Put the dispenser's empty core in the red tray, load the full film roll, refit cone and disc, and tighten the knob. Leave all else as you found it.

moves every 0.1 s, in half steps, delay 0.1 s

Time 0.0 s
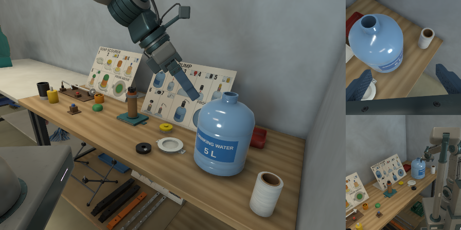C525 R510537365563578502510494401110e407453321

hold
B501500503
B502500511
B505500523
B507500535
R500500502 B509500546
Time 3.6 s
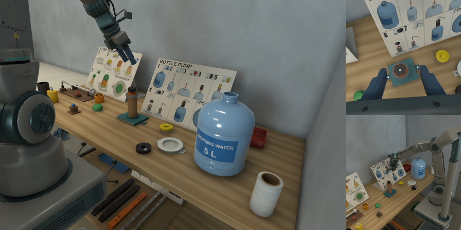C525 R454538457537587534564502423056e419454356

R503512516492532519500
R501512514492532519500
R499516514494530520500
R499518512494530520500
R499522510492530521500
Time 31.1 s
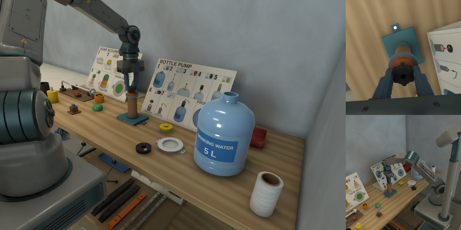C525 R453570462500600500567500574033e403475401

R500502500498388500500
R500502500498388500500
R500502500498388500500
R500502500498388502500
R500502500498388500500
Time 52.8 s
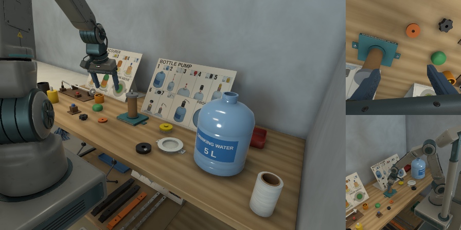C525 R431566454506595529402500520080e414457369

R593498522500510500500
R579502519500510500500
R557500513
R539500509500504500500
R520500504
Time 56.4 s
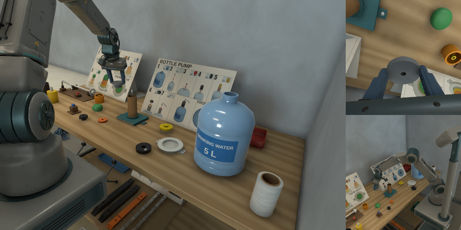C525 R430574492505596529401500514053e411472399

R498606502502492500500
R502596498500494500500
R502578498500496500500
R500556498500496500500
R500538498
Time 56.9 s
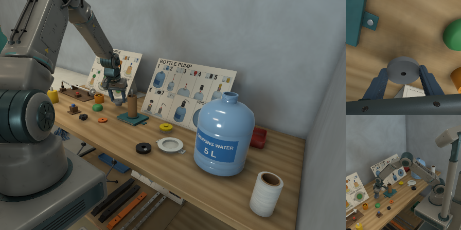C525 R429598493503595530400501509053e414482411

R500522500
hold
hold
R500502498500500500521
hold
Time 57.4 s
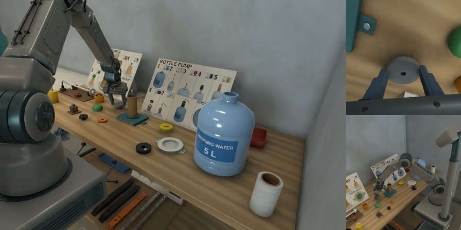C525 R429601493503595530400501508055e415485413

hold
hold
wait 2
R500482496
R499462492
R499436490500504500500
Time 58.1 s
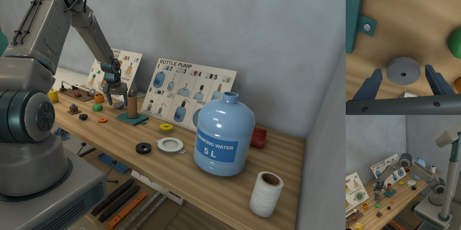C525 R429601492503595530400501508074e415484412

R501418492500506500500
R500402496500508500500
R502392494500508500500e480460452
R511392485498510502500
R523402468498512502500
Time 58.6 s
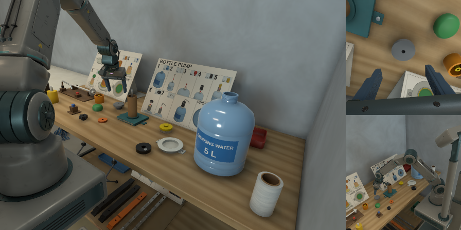C525 R429579490504595530401501513074e412474401

R543428441500514500500
R555456420500514500500
R562480411500512500500
R564496409500510500500
R557506416500508500500
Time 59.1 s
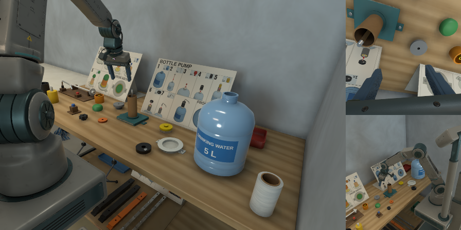C525 R440562475507595529403500524074e414463385

R550510428498506500500
R536512449498504500500
R523510466
R511506483
hold
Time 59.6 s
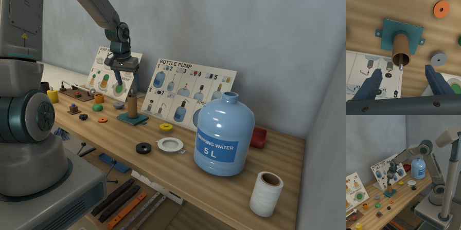C525 R452565458508595529404500529074e419459375

hold
hold
R502514504
R503530508
R505546514
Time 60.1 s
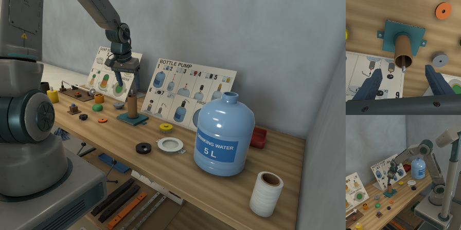C525 R452566458508595529404500529074e419459376

R505552516
R505556516
R505556516
R505544512
R503530508
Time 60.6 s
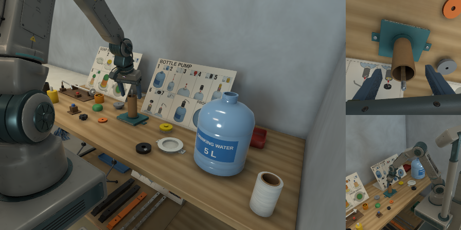C525 R453579462509595528404500529074e421464387

R502514504
hold
R500500500
hold
R500500500500500500465
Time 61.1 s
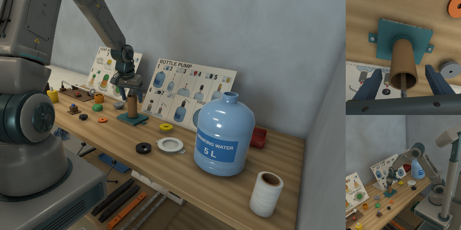C525 R454583463509595529404500529074e422466390

hold
hold
hold
R500496500
R500482500
R500462500
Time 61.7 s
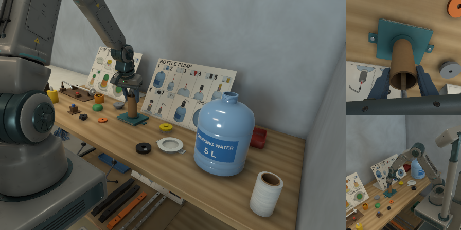C525 R454583463509595528404500529043e422466390

R500436500
R500416500e480476456
R500400500
R500390500
R506388497500502500500
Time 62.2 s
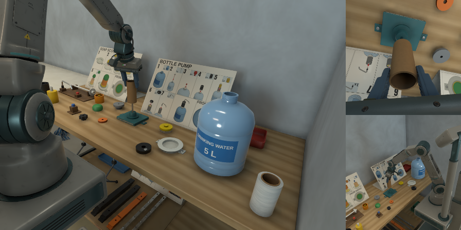C525 R454563463509595529404500529043e419461380

R517394491500506500500
R546416478500514500500
R577442462498522500500
R598460454500528500500
R602468452500530500500
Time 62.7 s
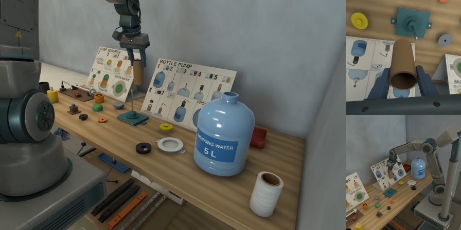C525 R465541458512596527408500540043e420456368

R602472452500528500500
R602476452500528500500
R604480455500528498500
R608484457498528498500
R610490461498526500500
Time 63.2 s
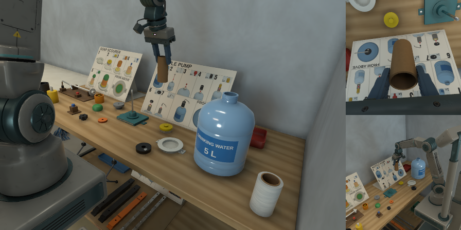C525 R492534446519595524421500562043e425456368

R609494463500524500500e529518541
R609496463500524498500
R609498465500524498500
R611500465500524500500
R611502465500524500500
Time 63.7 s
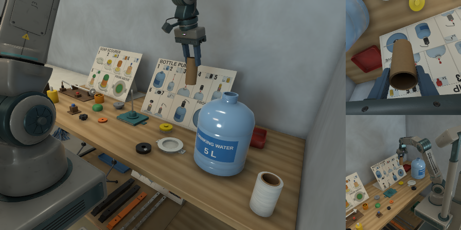C525 R521533436523596518437500578043e433461378

R609500465500524498500
R609500465500524498500
R609500465500524498500
R609504467500524500500
R607512471502524500500
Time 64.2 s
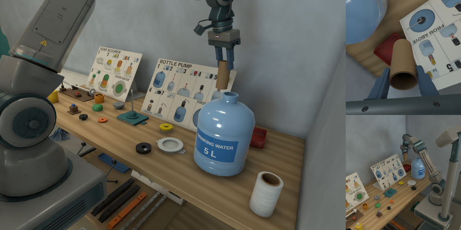C525 R549533428526596513455500590043e451471387

R602524476502522498500
R594542484500520498500
R583556493500520498500
R570568502500518498500
R558572507500516498500
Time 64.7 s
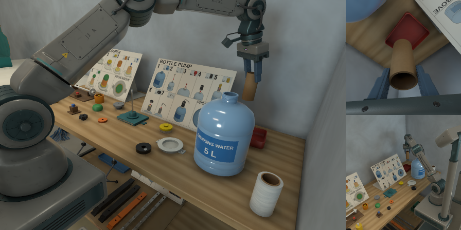C525 R574543423529596508474500596043e472488391

R549572510500514500500
R543568512500512500500
R533552509502508500500
R522534506502506498500
R510516503
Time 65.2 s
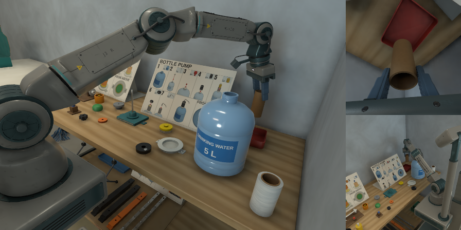C525 R585559426529596505484500599043e485505393

hold
hold
hold
R502514500
R504532502e501518512
R506556504e505524514
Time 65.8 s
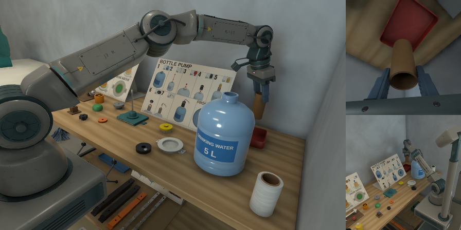C525 R586561426530595505485500599043e486507393

R505570506e509526513
R506576504e507528513
R504574504
R502564504
R500548500
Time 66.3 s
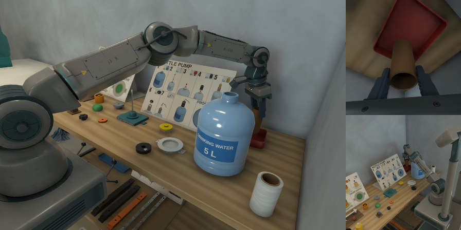C525 R588579427529595505485500599043e488514397

R500534498
R500524500
R500512500
hold
hold
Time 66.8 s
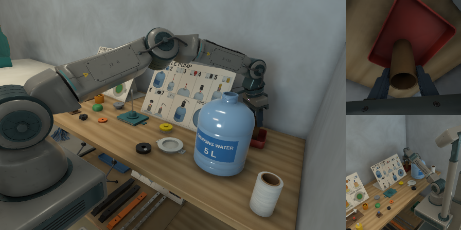C525 R588587427530595505485500599043e488517398

R500502500500500500517
hold
hold
hold
hold
hold
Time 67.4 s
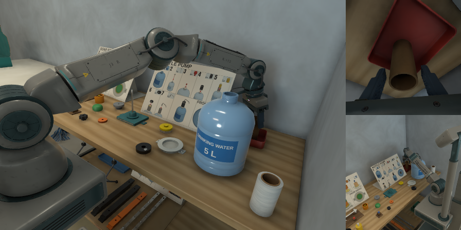C525 R588587427530595505485500599060e488517398

R494482498500500500528
R488462497
R484436497
R482420498
R484402497498502500500
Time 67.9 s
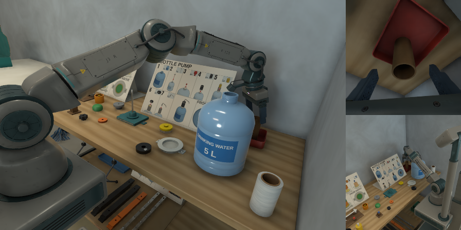C525 R586578427530595505485500599088e486512397

R488392495500504500500
R494392481500504500500
R495400459500504500500
R496424431500506500500
R498454407500506500500
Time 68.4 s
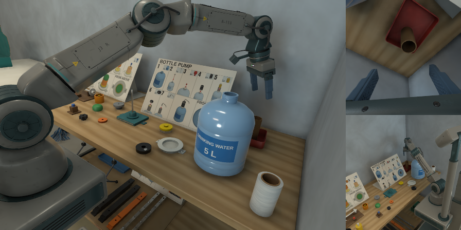C525 R583552421531595504488500599088e482500393

R501480392500504500500e480452472
R500494386500504498500e482456470
R494498385e483456466
R488498385498504500500e483458462
R481498388498504500500
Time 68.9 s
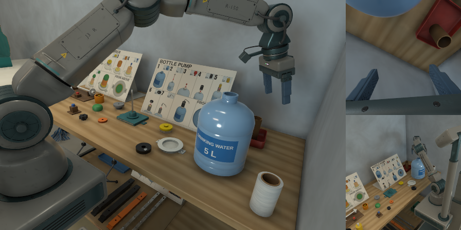C525 R582548393532595503492499600088e477488385

R473500391500504500500
R463498393500504500500
R455498394498504500500
R446502399498504500500
R442506403500504500500
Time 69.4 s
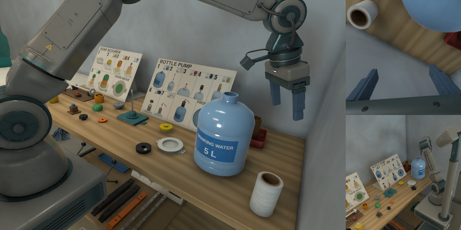C525 R573548364532595501495500600088e470476374

R442518407500506500500
R445538413e474476472
R456566432500504500500e492490481
R468586449500504498500e511502487
R480590470
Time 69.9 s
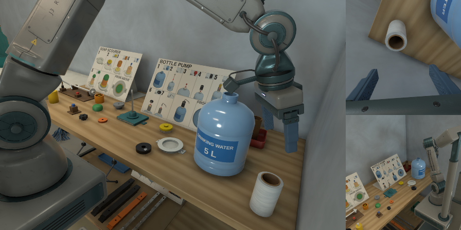C525 R560558343533594501499500600088e463468365

R491582487500504500500
R496562496
R498544498
R500520500
R500506500
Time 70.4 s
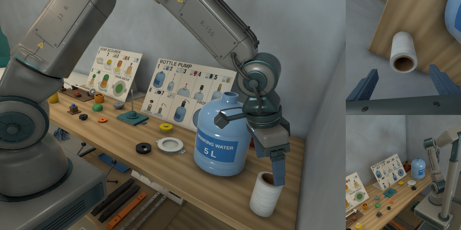C525 R558575340533594500501500600088e469471364

hold
hold
R504514500
R510532501
R514548499
R516554499
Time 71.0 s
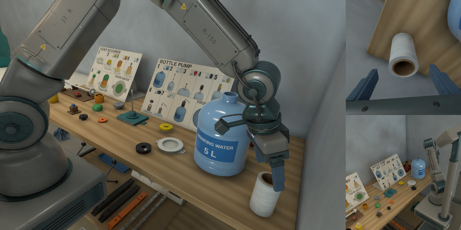C525 R560580340533594500501500600088e472473364

R514546499
R510534501
R504516500
hold
hold
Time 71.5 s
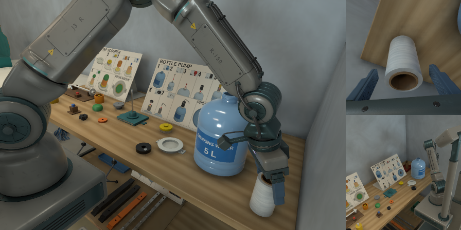C525 R562588340533594500501500600088e478478363

hold
R500500500
R500500500500500500464
hold
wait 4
R500490500
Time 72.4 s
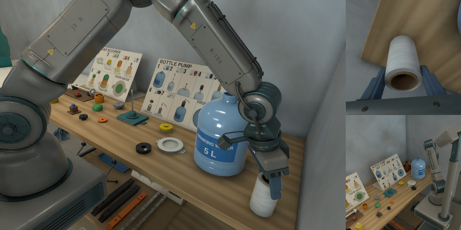C525 R562588340533594500501500600057e478478363

R500472500
R494448501
R482426504498498500500
R459422513
R430430520500496500500
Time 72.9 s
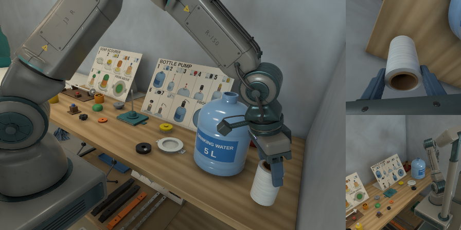C525 R560577341534594499500501600057e473474364

R410444525500494500500
R399454528500492500500
R397462534500490500500
R396464541500488500500
R399466550500486502500
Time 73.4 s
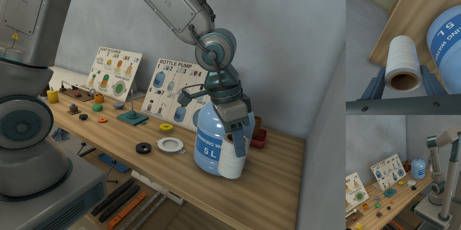C525 R536564348534594502494500600057e448459360

R405470560500482502500
R412474571500476502500
R417476579500474500500
R422478588500472500500
R426478592502470500500
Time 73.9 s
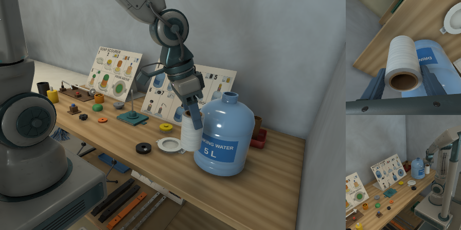C525 R512557365533594508475501597057e425453340

R430480596502468502500
R433482601500468502500
R439484605500466500500
R441486605500466500500
R443486606502466500500
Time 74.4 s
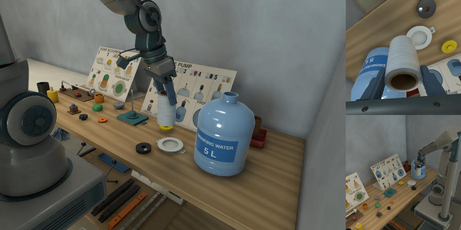C525 R494552390529594517448501586057e419453331

R443486606502466502500
R443486606500466502500
R443486606500466500500
R443488608500466500500
R443486606502466500500
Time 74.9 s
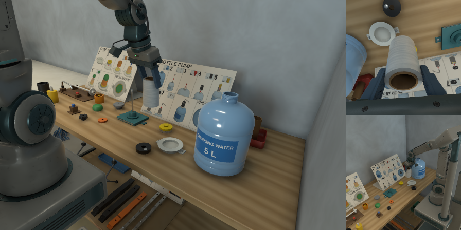C525 R479549417523594524425501566057e421453338

R443486604502466500500
R443486604502466500500
R443490604500468500500
R443494604500470500500
R446500598500476502500
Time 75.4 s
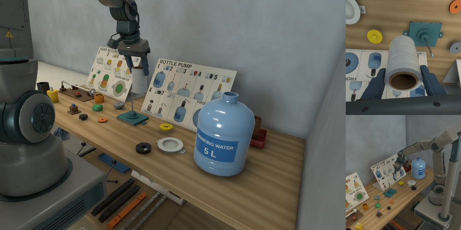C525 R464546444514594530409501542057e422453353

R453506586502482502500
R462508567502488500500e490512553
R472504548502492500500
R484502529500494500500
hold
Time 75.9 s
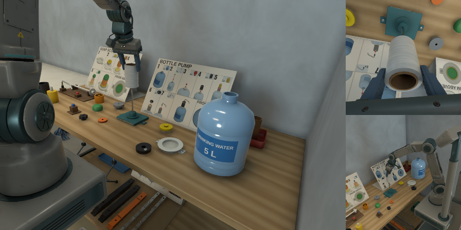C525 R454547463510594532404500529057e420456368

hold
hold
R498498500
R500506500
R500520500
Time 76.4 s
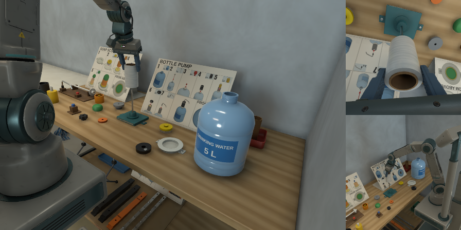C525 R454547463509594532404500529057e420457370

R500542500
R500560502
R500578500
R500588498
R500586498
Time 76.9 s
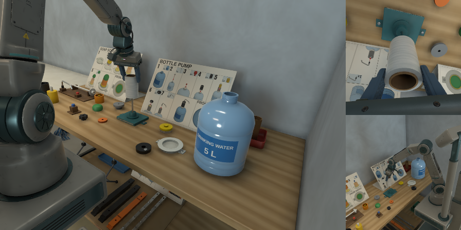C525 R454562463509594531404500529057e420459375

R500574498
R502558498
R500542500
R500530500
R498526500
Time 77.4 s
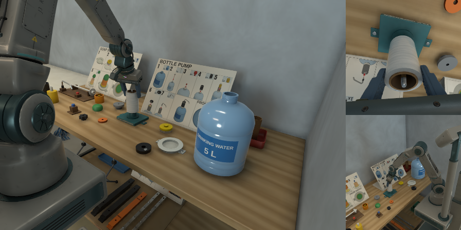C525 R454578463510594532404500529057e423463385

R500524498
R502522498
R502514500
hold
hold
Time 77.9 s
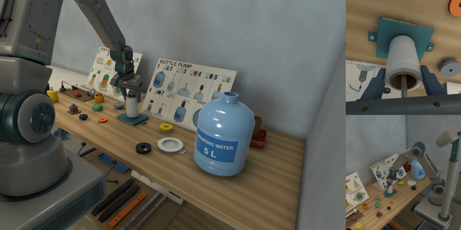C525 R454583463509594532404500529057e424465389

R500502500500500500517
hold
hold
hold
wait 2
R497482494500500500506
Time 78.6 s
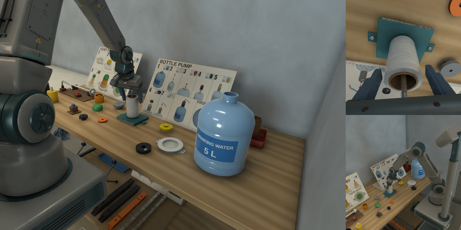C525 R454584463509594532404500529074e424465389

R495462488
R494438479
R492424475
R488418481500498500500
R480424498
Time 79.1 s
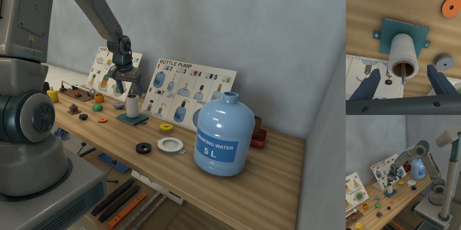C525 R453572460509594532404500529080e421460379

R463452539500494500500
R445482578500490500500
R434504597500488500500
R434512597502488500500e472532570
R438530589502488500500e474538572
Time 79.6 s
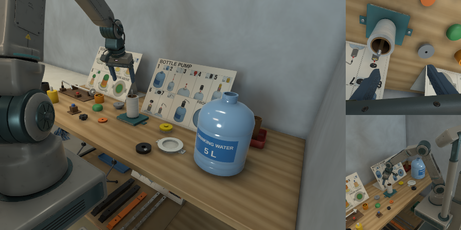C525 R442562472508594532403500523080e418461380

R445554580502488498500
R461582559502488500500
R475600534502488500500
R491602513502492500500
R498592504502494500500
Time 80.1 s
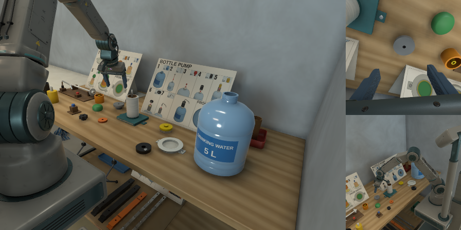C525 R429578489504594534401500512080e414472399

R502568498502496500500
R502544498500496500500
R500520500
hold
hold
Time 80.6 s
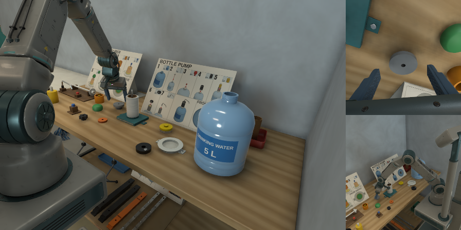C525 R429594490503594534400500508080e416478407

R500500498
R500504500
R501516506
R501530514
R501536516
